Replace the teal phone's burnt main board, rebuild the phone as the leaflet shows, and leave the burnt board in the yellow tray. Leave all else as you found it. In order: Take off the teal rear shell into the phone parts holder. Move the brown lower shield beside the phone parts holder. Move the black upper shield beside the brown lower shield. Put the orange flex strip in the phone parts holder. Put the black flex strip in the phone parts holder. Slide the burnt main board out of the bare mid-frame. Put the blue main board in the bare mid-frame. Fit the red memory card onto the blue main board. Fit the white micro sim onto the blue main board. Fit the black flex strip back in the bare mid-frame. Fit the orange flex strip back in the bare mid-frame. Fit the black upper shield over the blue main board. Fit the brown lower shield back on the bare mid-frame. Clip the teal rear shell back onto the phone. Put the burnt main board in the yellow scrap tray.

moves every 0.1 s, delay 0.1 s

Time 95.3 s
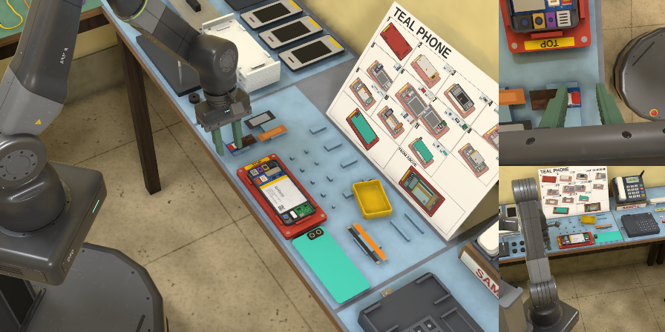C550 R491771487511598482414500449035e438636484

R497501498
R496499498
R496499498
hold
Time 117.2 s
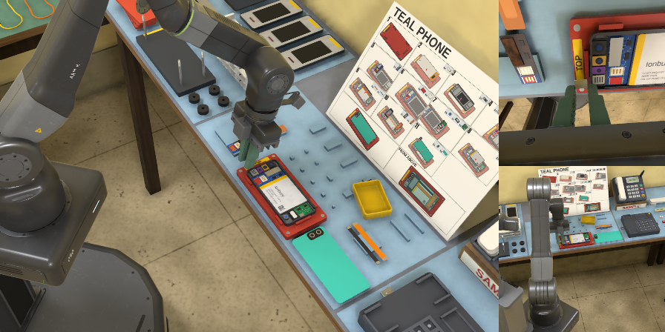C550 R503766471478597487553500415014e453642473

R511500483498500503500
R505500491
hold
hold
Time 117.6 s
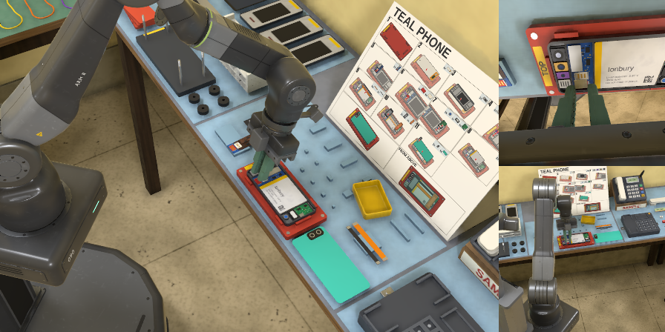C550 R507766465475596485552500415014e457644471

hold
R499505499500501500500
R499509499500502500510
R499507499500501500505
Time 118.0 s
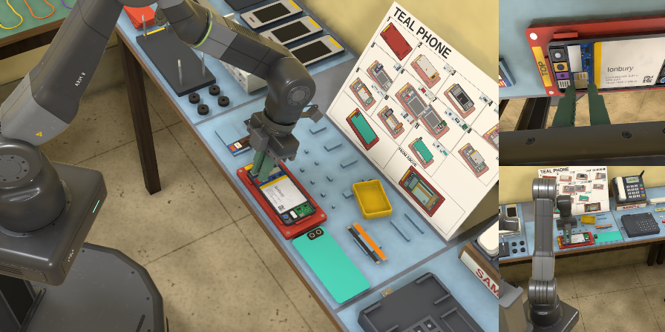C550 R507768465475596485552500414014e458645472

hold
hold
hold
hold
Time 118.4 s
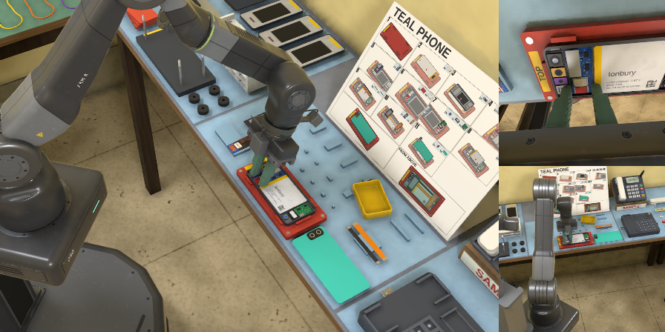C550 R507769465474596485551500414023e458646472

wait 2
R499498500
R499497500500500500481
R501496501497500505500
R502496501494501510500
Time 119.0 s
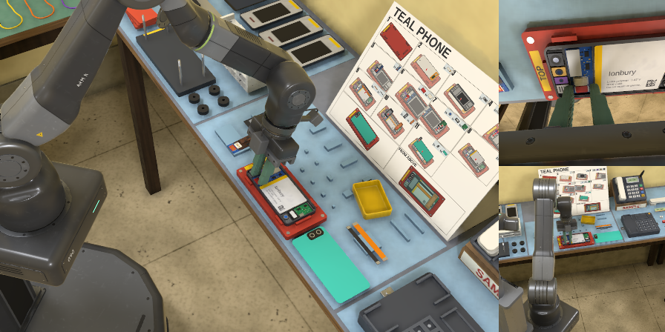C550 R507768465474595485551500414019e458645472

R502499501495501508500
R500501500
R498502500
R498503499
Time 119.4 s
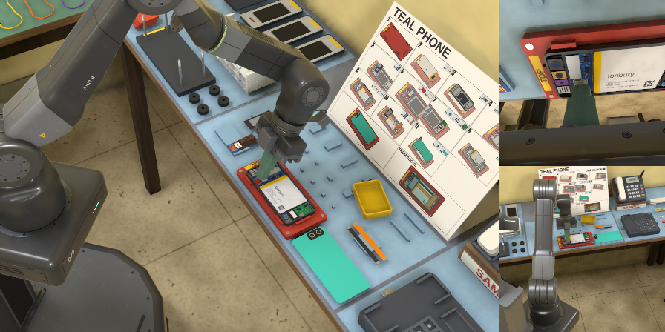C550 R508768466465591479550500414000e462650474

R499503499
R499503499
hold
hold
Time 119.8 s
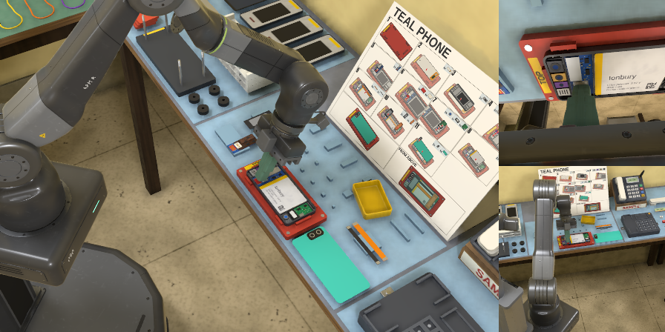C550 R508769466465591479550500414000e463651474

R499499500
R499496499
R499493499
R499491499
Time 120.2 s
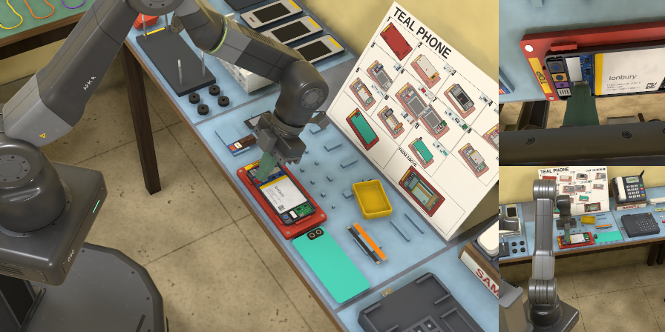C550 R508768466465591480550500414000e462650474

R499494500
R499497500
hold
hold
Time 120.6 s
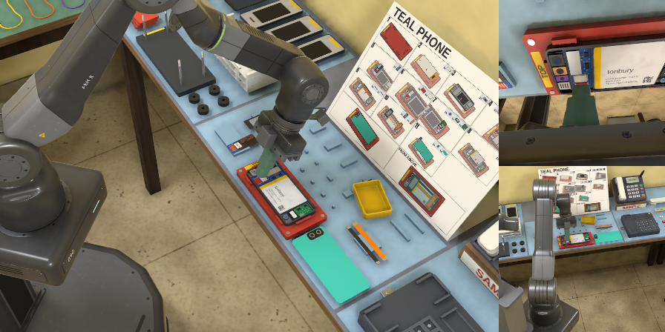C550 R508766466465591480550500414000e461649474

R507497493502500497510
R516494486504500493528
R527491478507500488500
R537490472509499484540
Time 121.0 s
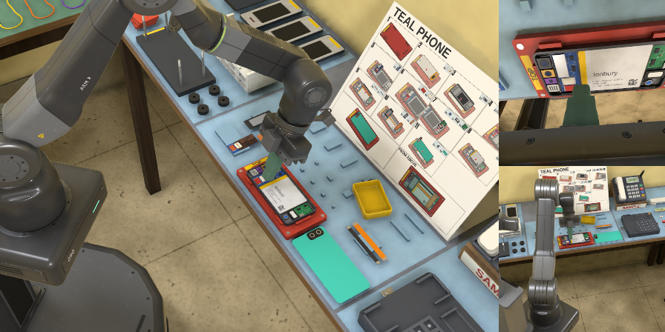C550 R513765462471594483550500414008e461648471

R542492467510500482530
R543495467511500482529
R543497467511500481500
R544498466510500481519
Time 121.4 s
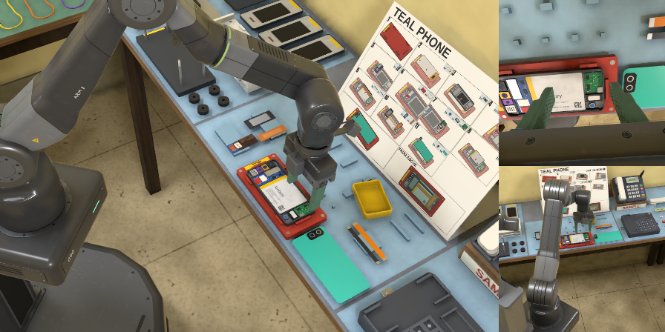C550 R531762448497600499551501414069e461646460

R542501467510500482500
R540504469510500483515
R537509472509500484500
R533513475508500485507
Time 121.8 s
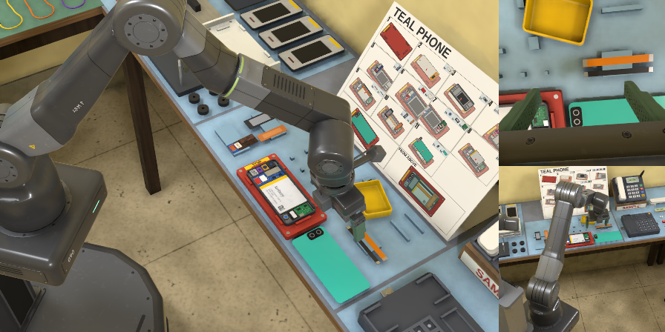C550 R550763434523596513551500414103e465649448

R525512481506500489500
R516508488504500492500
R507504495
hold
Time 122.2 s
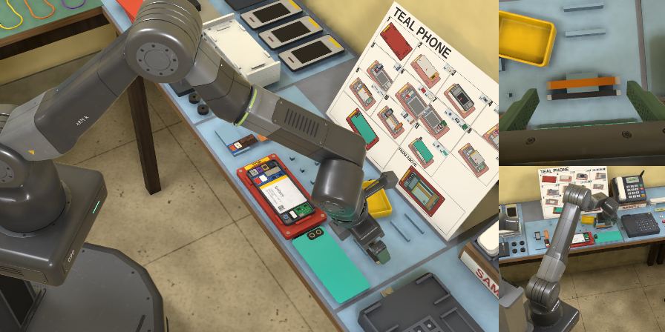C550 R560768427536591521551499414110e470656439

hold
hold
R499499500501500500500
R499500500
R499503500
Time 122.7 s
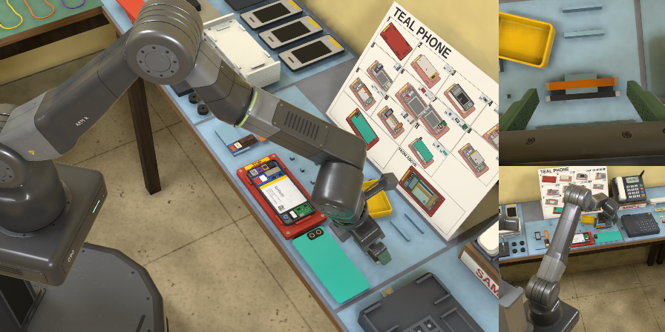C550 R560768427537591521551500414110e470656439

R499507500
R499508500
R499507500
hold
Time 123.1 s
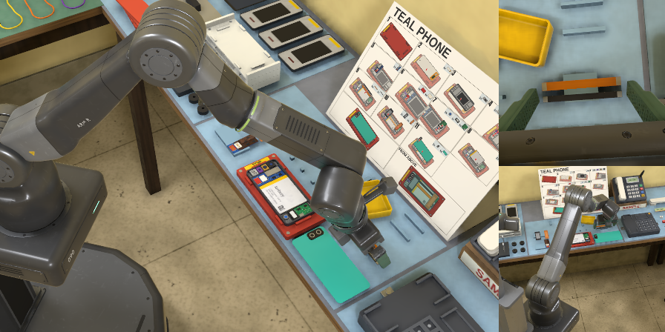C550 R560771427537591521551500414110e471657439

hold
R499499500500500500497
hold
hold
R499499500500500500497
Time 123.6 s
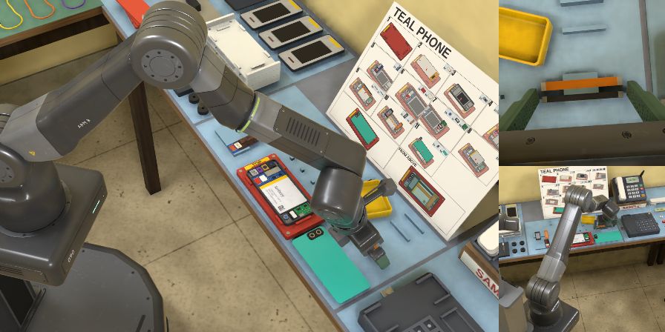C550 R560772427536591522551500414107e472658439

hold
R499499500500500499497
hold
hold
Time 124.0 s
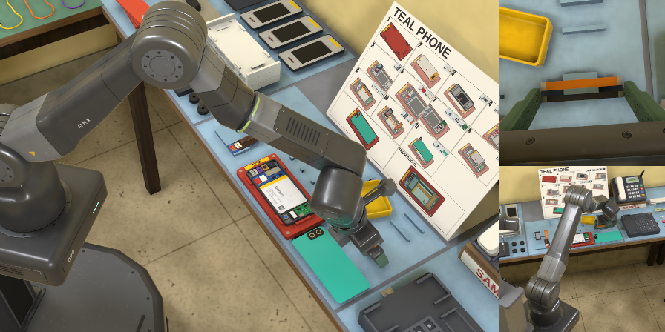C550 R560772427537591522551500414103e472657439

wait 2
R500495500
R498490501
R492486507
R484485515
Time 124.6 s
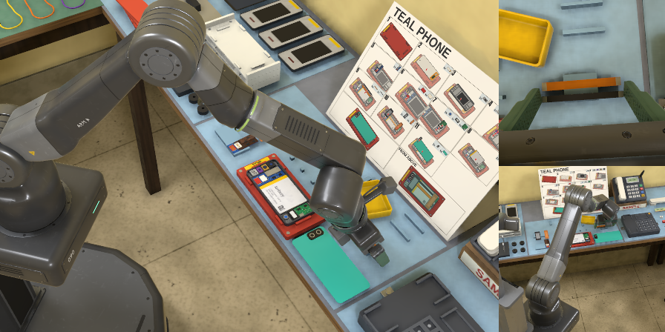C550 R559770427537590522551500414103e471656439

R475484524
R469486531
R465491534
R464497534500500501500
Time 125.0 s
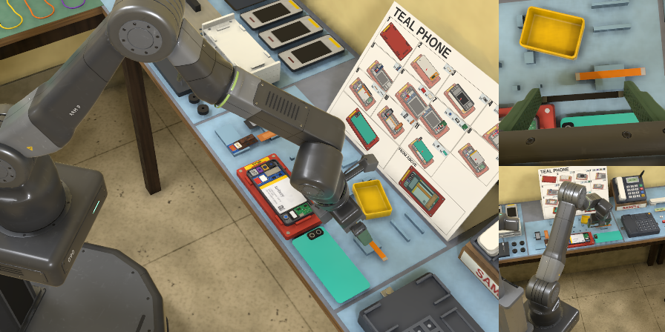C550 R550764437537590521551499414103e462647445

R466499533
R469500530
R471503527
R474506525
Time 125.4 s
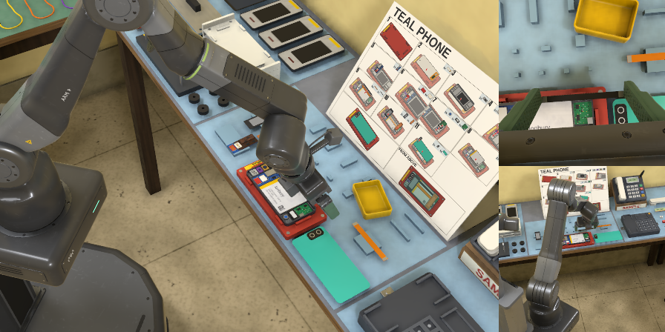C550 R536763451537591521551500414103e454640452

R480506519
R486504512
R493501506
hold
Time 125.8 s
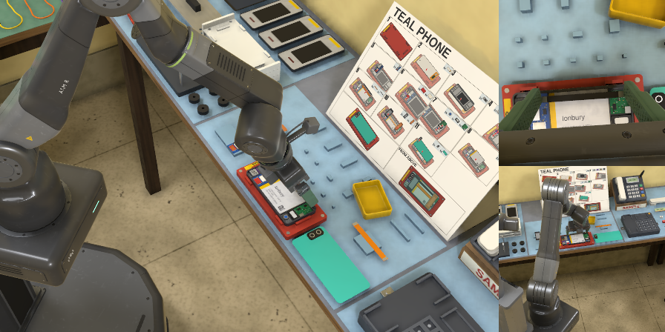C550 R527766460536591521551500414103e450637457

hold
hold
R499504500
R499509500500500500507
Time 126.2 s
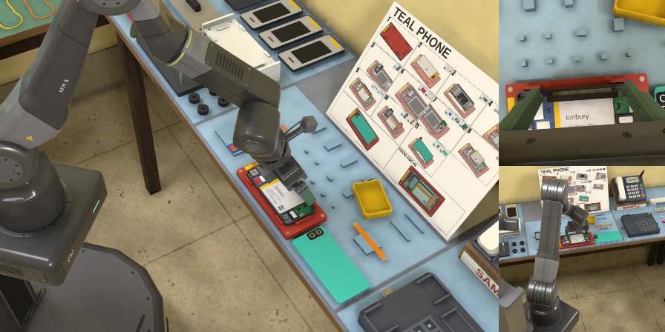C550 R527766460536591521551500414103e450637457

hold
hold
R499499500
hold
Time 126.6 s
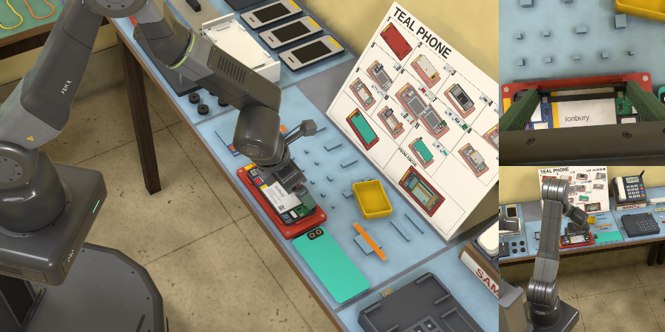C550 R527768460536591521551500414110e452639457

hold
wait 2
R499497499
R499495499500500499470
R499495500
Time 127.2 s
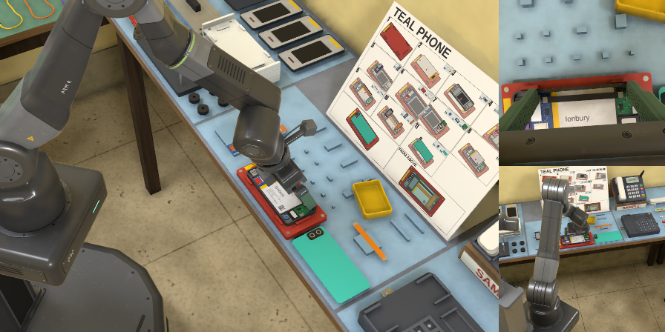C550 R527768460536591521551500414110e451638457

hold
R500499500
R500501500
R499503500
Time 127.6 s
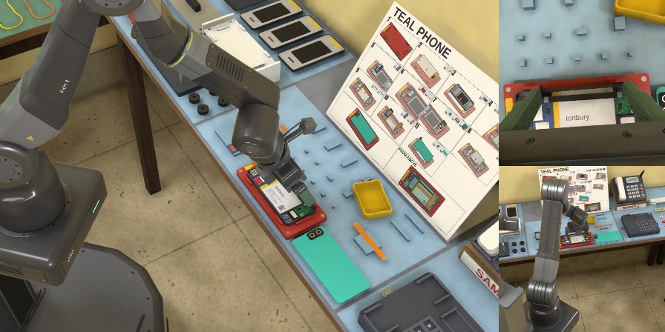C550 R527767460537590521551500414091e451638457

R499504500
R499505500
R499508500
hold
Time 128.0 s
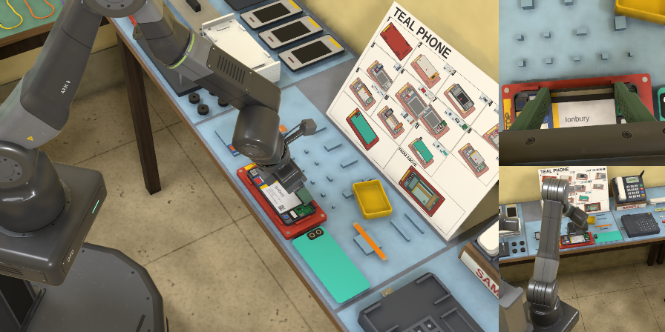C550 R527768460537590521551499414080e452639457

R499507500500500501500
hold
hold
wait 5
R499500499
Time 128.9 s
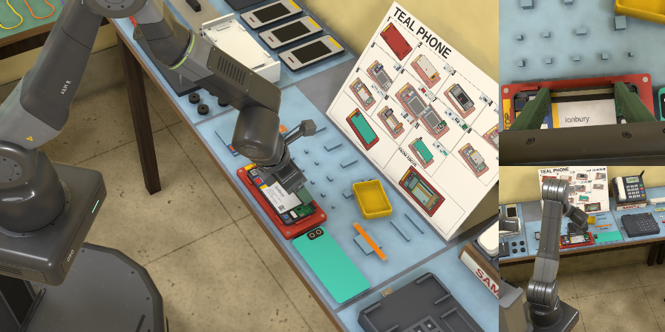C550 R527768460537590522551500414080e452639457

R501494497500500501505
R511489490
R520486482500500500512
R528488475
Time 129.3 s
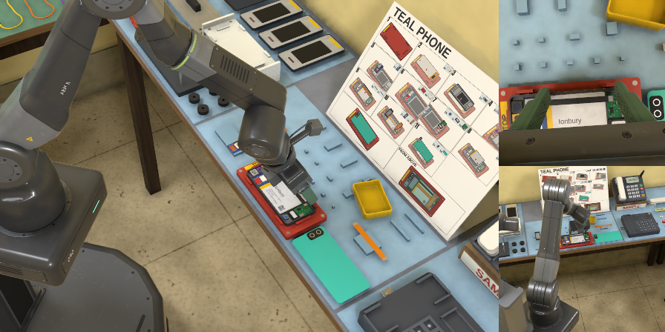C550 R530765457536591522551500414080e452638456

R533491471500500500512
R536495469
R536498468500500499506
R534501470
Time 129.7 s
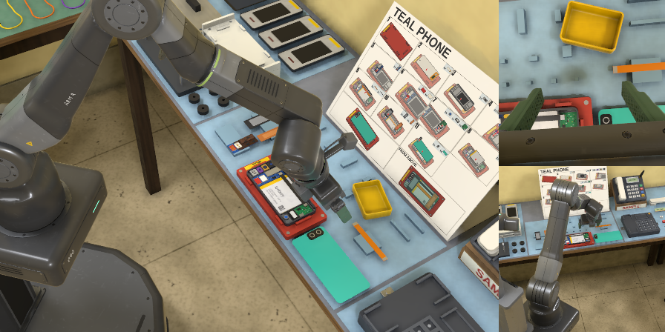C550 R545763445536591522551501414104e458643450

R531503473500500499505
R528507476
R525511478
R518511484
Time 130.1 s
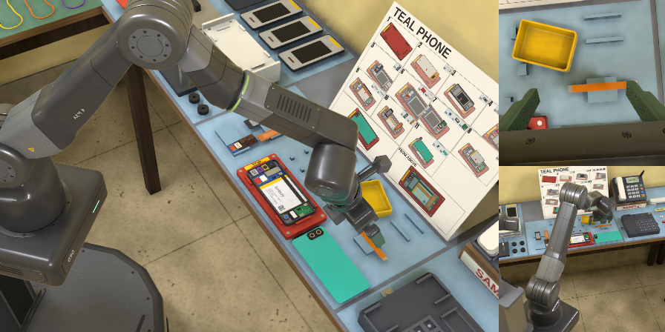C550 R559765433537590522551500414109e467652443

R511507490
R505503495
hold
hold
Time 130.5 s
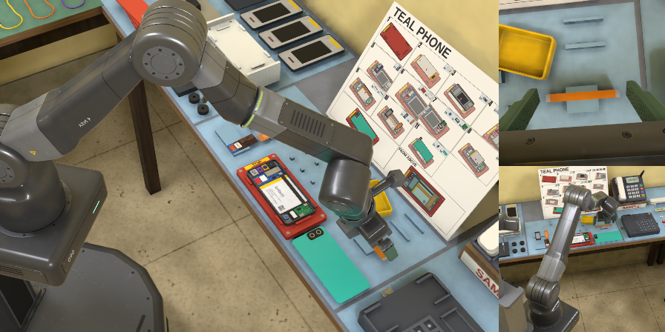C550 R563768429537590522551500414109e472657440

hold
hold
hold
R499499501
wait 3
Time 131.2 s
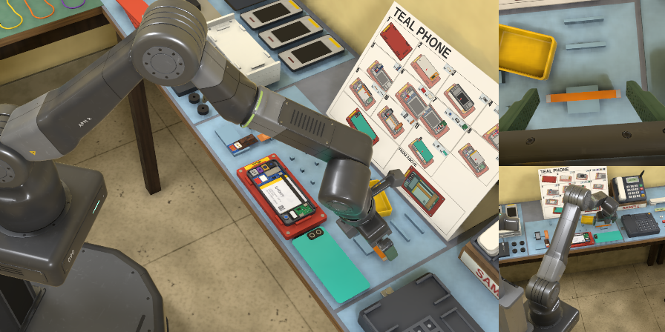C550 R563768429537590522551500414109e472657440

R499503500
R500507500499501501500
R500508500
R499506500
hold
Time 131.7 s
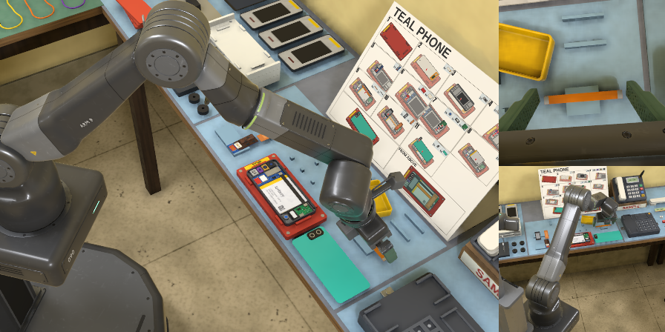C550 R563771429536591521550500414109e473659441

R499501500
hold
R499500500500500499497
R499499500
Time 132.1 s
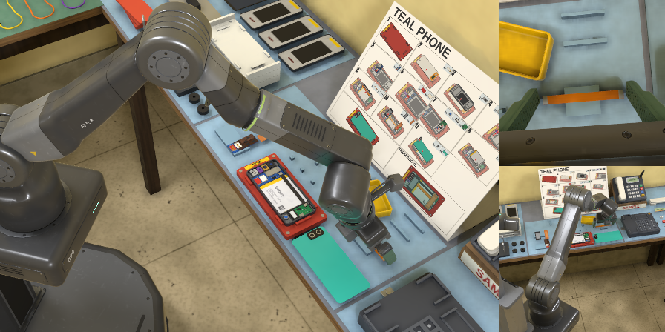C550 R563772429536591521550500414109e473659441

hold
hold
R499499500500500500497
hold
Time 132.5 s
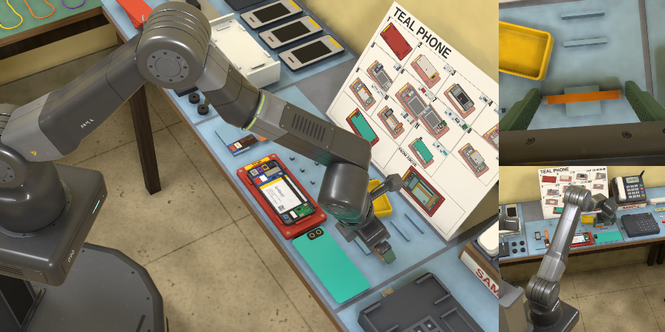C550 R563772429537591521550499414106e473659441

R499499500500500500497
hold
hold
R500499500500500500496
R500499500500500500509
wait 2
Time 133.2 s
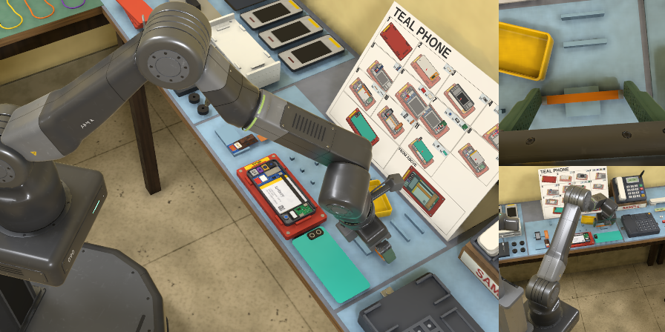C550 R563772429537591521550499414103e473659441

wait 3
R498495500
R497490501
R490485506
R481484513
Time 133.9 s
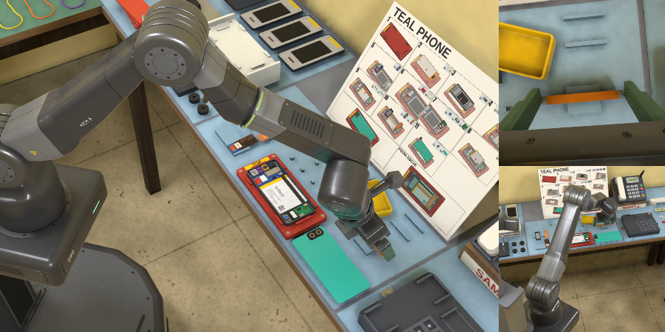C550 R562769430537591521550500413103e472658441

R470484521
R462487527
R458492530
R457496530
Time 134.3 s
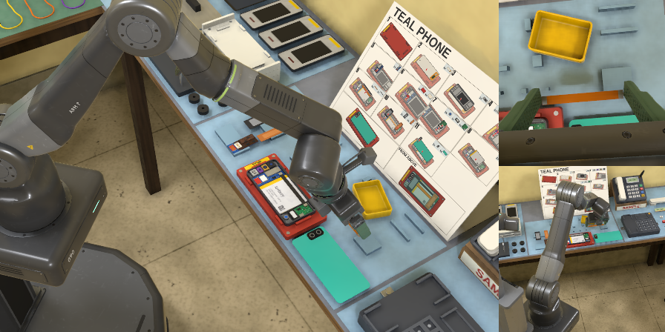C550 R547763441537590521550499413103e460645447

R460499528
R462501526
R465504524
R469505521
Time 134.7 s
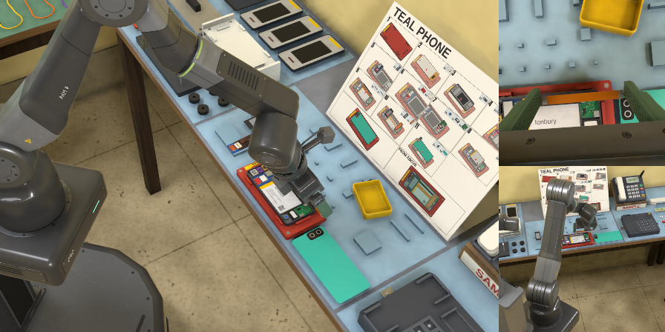C550 R530764453537591521550499413103e451638453

R477505516
R484504511
R491502505
R497500502501499500500
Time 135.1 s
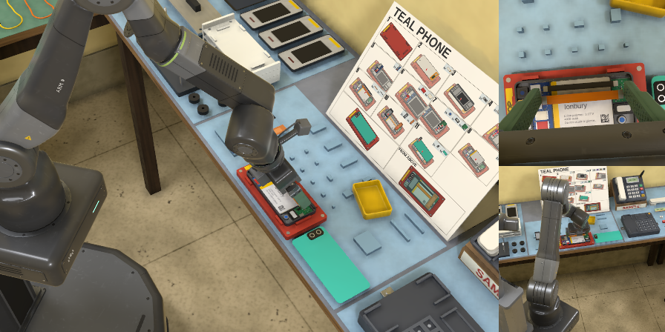C550 R523766458537591521550499413103e449636456

hold
hold
R499504499
R499508499500500500510
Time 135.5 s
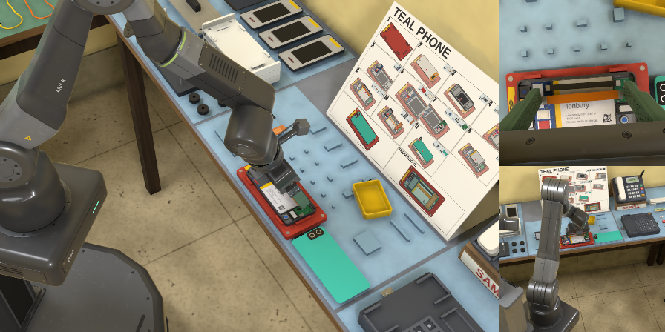C550 R523766458537590522551500414103e449636456

R499506499
hold
hold
R499499500
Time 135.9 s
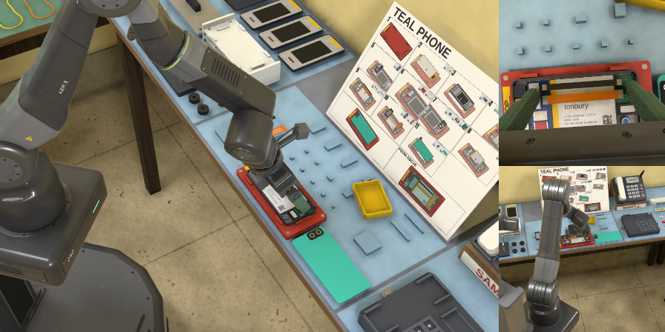C550 R523768458537591522551500414110e451637456

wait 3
R499497500
R499495500500500500470
R499495500
R500497500
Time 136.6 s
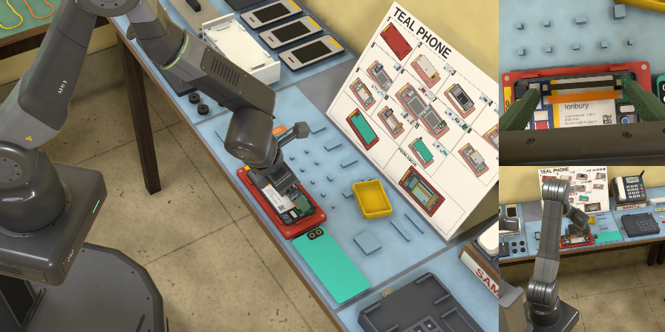C550 R523767458537591522551500414110e450637456

R500500500
R499501500
R499503500
R499504500
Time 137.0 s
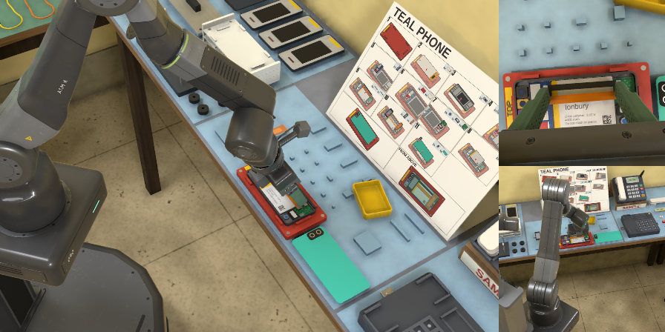C550 R523767458536591522551500414080e450637456

R499506500
R499508500
hold
hold
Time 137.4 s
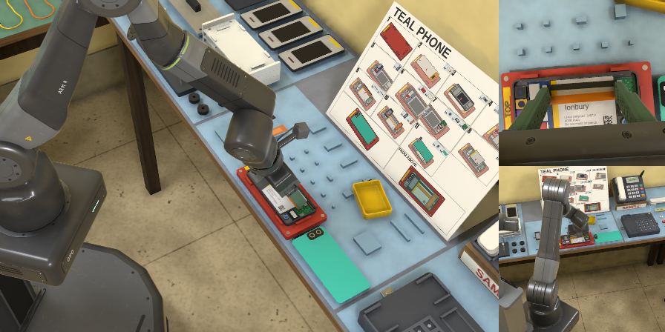C550 R523768458537590522551500414080e451638456

R499500501499500501500
R497493505499500502493
R492488518498500504500
R487486532496500506484
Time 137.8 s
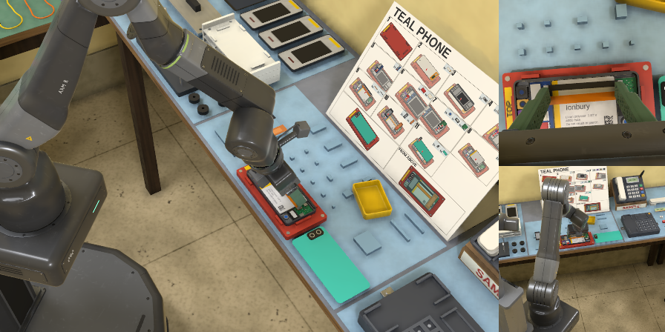C550 R523767459536591521551500414080e450637457

R483489542494500508500
R481492547494500510483
R480496550494500511500
R480499550494500510492
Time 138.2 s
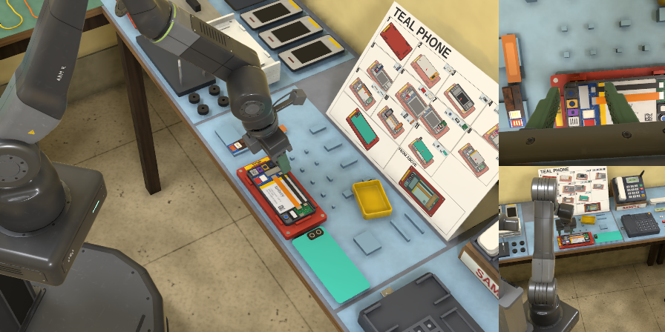C550 R517763476524596514551500414055e444634467

R480502547494500510500
R482504544495500510494
R484509540496500509500
R485513535496500507497
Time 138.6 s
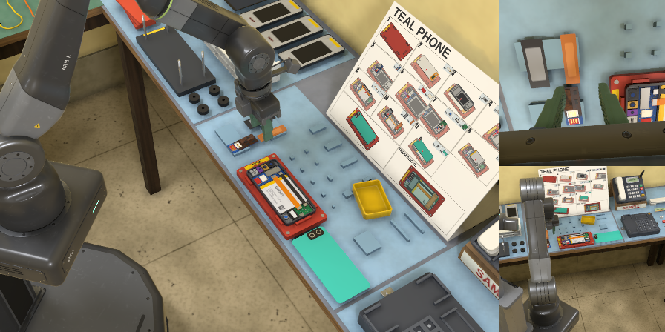C550 R508764499508600504551499414041e443638483

R488512526497500505500
R492508517499500504500
R496504508
R499501502500500501500
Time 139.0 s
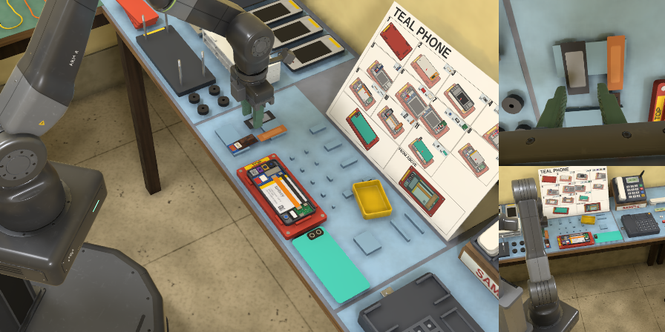C550 R504769509501600500551500414038e444641489

hold
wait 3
R499499499
R499499498
hold
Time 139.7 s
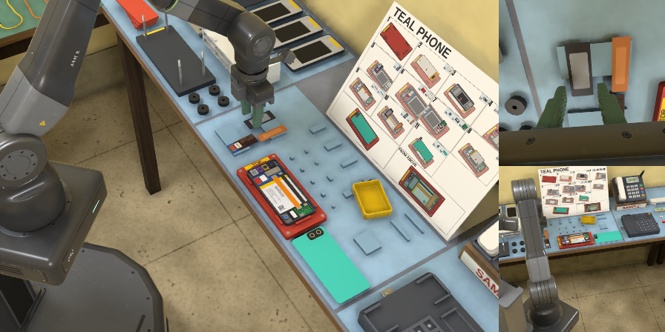C550 R504769510500600500551500414038e445642489

hold
hold
R498504500
R498508500500499499500
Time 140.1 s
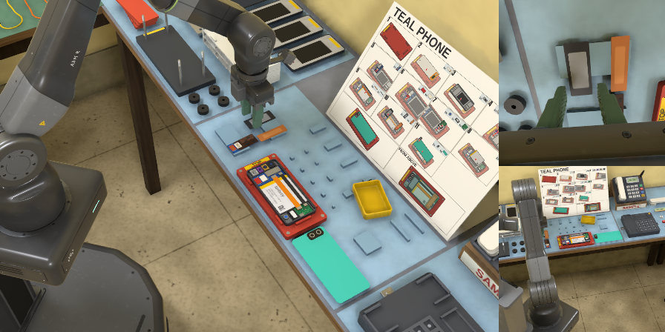C550 R504769510500600500551500414038e445642489

R498508499
R498506499
R499503499
hold
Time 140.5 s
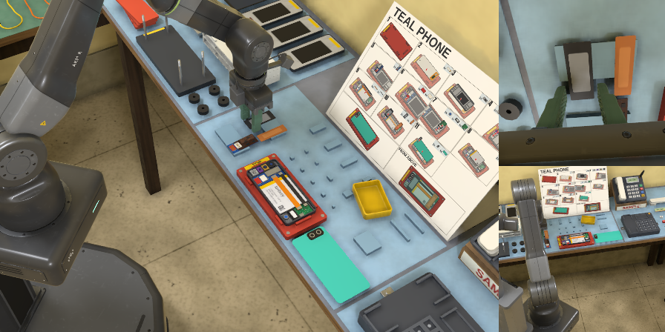C550 R503773510500600500551500414038e446643490

hold
R499499499500500500497
hold
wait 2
R499499500500500500497
